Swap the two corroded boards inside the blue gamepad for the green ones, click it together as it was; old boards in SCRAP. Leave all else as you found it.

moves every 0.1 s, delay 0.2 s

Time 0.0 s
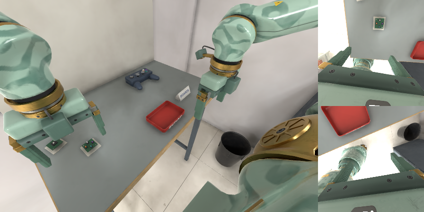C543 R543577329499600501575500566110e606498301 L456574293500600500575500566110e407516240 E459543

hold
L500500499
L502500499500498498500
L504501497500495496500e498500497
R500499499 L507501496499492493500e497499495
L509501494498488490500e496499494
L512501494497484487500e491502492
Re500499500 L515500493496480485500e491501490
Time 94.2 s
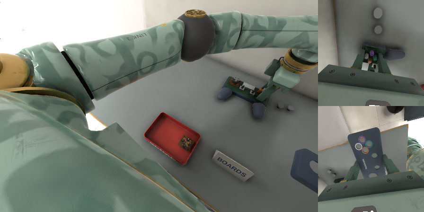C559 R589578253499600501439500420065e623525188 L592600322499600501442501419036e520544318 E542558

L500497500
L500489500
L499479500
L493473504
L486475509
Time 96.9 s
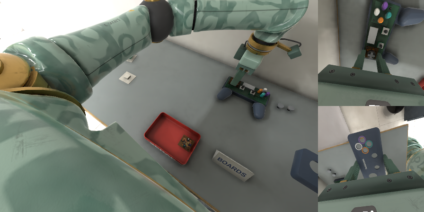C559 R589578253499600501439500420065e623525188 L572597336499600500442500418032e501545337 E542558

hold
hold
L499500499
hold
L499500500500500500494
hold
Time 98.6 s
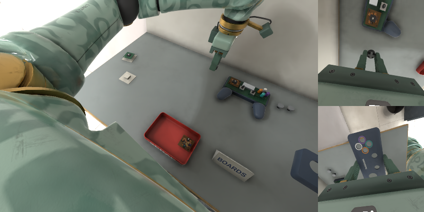C559 R589578253499600501439500420065e623525188 L546588347500600500447501415022e474540349 E542558

L449501521500497501500
L449501521500497501500
L449501520500496500500
L449501520500496500500
L449502520500497500500
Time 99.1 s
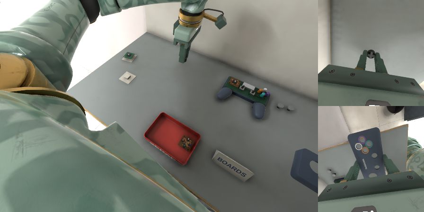C559 R589578253499600501439500420065e623525188 L520589357500600500452500412022e448541350 E542558

L450501521500497501500
L450501521500497501500
L450501520500497500500
L450501520500497500500
L451500520500496500500
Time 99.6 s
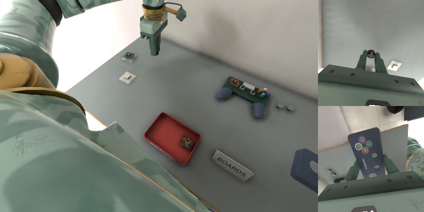C559 R589578253499600501439500420065e623525188 L493590368500600500457500410022e425541344 E542558

L454501519500496501500
L460502517501497500500
L472509512
L485514506
L494511502
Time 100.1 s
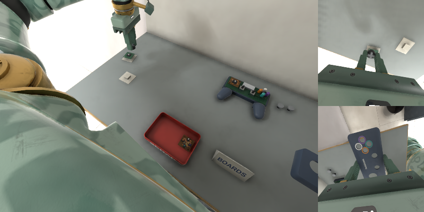C559 R589578253499600501439500420065e623525188 L472591377500600500462500407022e412540337 E542558

hold
hold
hold
hold
hold
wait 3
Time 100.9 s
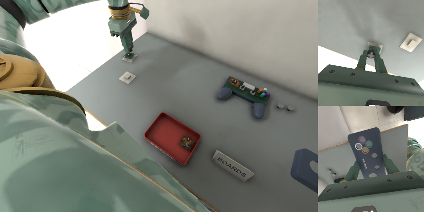C559 R589578253499600501439500420065e623525188 L470594377500600500462500407022e411540336 E542558

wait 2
L500500499
L499501497
L498503496500499500500
L498503496
L498503497
L498503497
L498503497
L498503498
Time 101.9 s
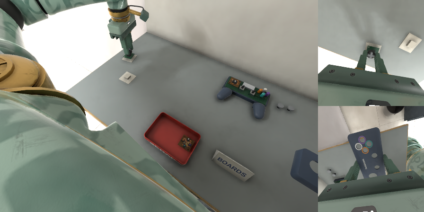C559 R589578253499600501439500420065e623525188 L469596376500600500463500407022e410540335 E542558

L499504499
L500505499
L500504499
hold
hold
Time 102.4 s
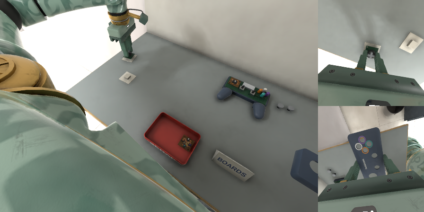C559 R589578253499600501439500420065e623525188 L469598375500600500463500407022e409540335 E542558

L500500500
L500500500500500500510
L500500500500500500508
L500498499
L501487499
L504477497
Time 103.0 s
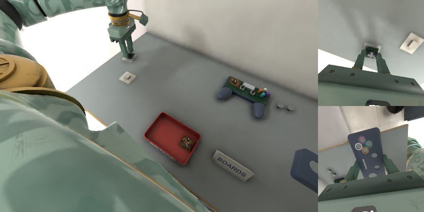C559 R589578253499600501439500420065e623525188 L469598375500600500463500407030e409540335 E542558

L518479492500501500500
L532487487500502501500
L543494484500503501500
L548497481500503500513
L549499480499503500500
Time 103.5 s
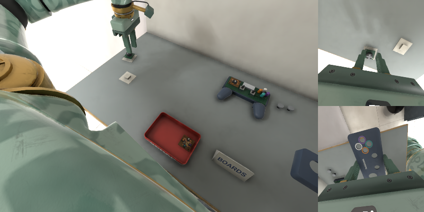C559 R589578253499600501439500420065e623525188 L478591372499600501461500408030e417541340 E542558

L549499480499503500500
L549499481500504500500e540499515
L549499480500504500500
L549499480500503499500
L549499480500503499500
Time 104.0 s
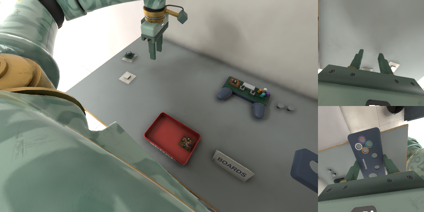C559 R589578253499600501439500420065e623525188 L504590362499600500456500410043e437542348 E542558

L549499481500503500500
L548499481500503500500
L549499480500503499500
L549499480500504499500
L549499480500504499500
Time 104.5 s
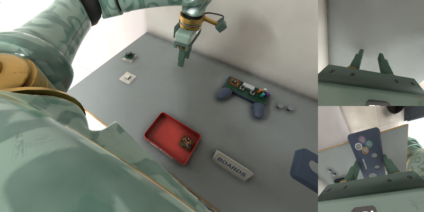C559 R589578253499600501439500420065e623525188 L530590352499600500451499413043e462542351 E542558

L549499480500503499500
L548499481500503499500
L548499481501503500500
L546499482501503500500
L542500484500503499500
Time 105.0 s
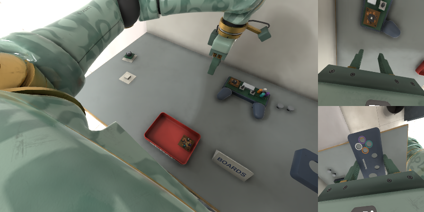C559 R589578253499600501439500420065e623525188 L556590342499600500446499416043e488541344 E542558

L529505489
L516511494500501499500
L506509498
hold
hold
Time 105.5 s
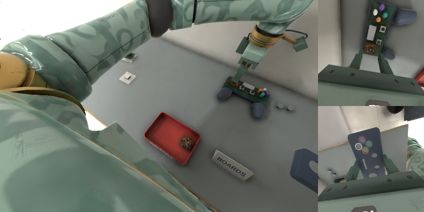C559 R589578253499600501439500420065e623525188 L572593336499600500443499418043e501543337 E542558

hold
hold
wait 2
L500507500
L501514500501501499500
L501515500
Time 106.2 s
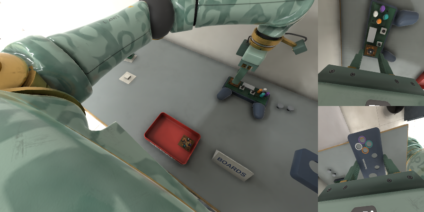C559 R589578253499600501439500420065e623525188 L572594336499600500443500418043e501543337 E542558

L500512500
hold
L499502499
hold
L499500499500499500489
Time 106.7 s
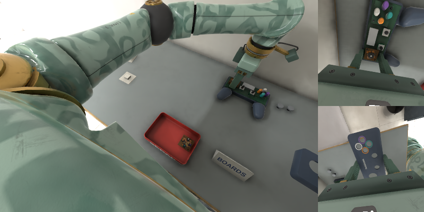C559 R589578253499600501439500420065e623525188 L573600336500600501442501419043e500547337 E542558

hold
L500499500500500500500
hold
hold
hold
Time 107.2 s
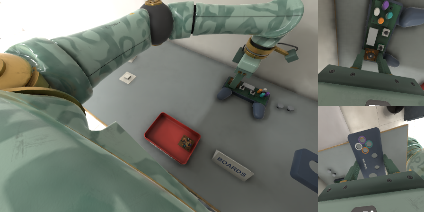C559 R589578253499600501439500420065e623525188 L572600336500600501442501418036e501547337 E542558

L499486499
L498474498
L489472491501500501500
L477480481501500502500
L466489472501500503500
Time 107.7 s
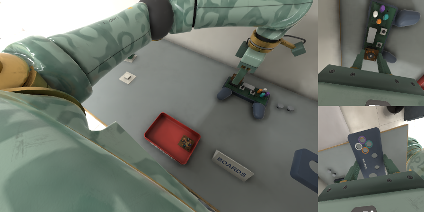C559 R589578253499600501439500420065e623525188 L571592335500600501442501418036e499542338 E542558

L460496467501500504500
L456500463502500504500
L456501462502500504500
L455501462501500505500e486491506
L455501462501500505500e489491504
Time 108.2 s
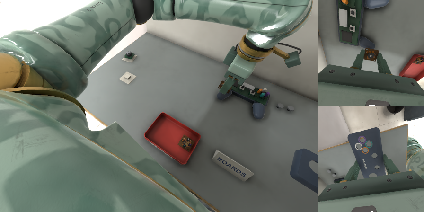C559 R589578253499600501439500420065e623525188 L552589318496600506442502418036e488536344 E542558

L456501463502500504500e493489502
L456501463502499504500
L456501463501499505500
L456501463501500505500
L460502466502500504500
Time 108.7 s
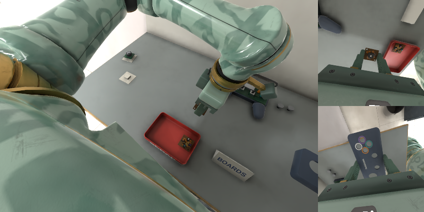C559 R589578253499600501439500420065e623525188 L529589299490599509443501418036e485529345 E542558

L466504471502500503500e512494494
L477511480
L487516489
L495512495499500501500
hold
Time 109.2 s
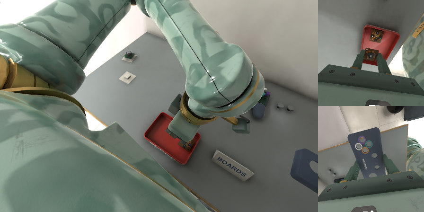C559 R589578253499600501439500420065e623525188 L515593286486598511442501418036e489528343 E542558

hold
hold
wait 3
L499508500
L499515500
L499515500
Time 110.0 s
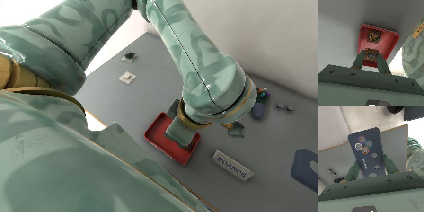C559 R589578253499600501439500420065e623525188 L515596286485598510442500418036e490530343 E542558

L499510500
L499505500
L500502500
L500500500
hold
